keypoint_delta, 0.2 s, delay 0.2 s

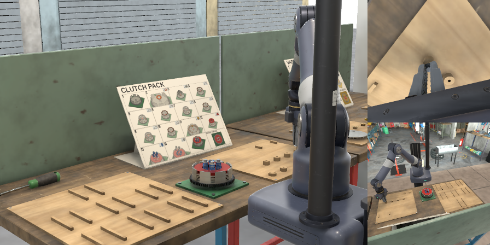R 399 511 1817, 0 100 0, 25 0 -97, 9. Base. Camera 1422, 0 23 97, 100 2 0

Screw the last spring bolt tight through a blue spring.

R482442485499500490503500510 B500500500
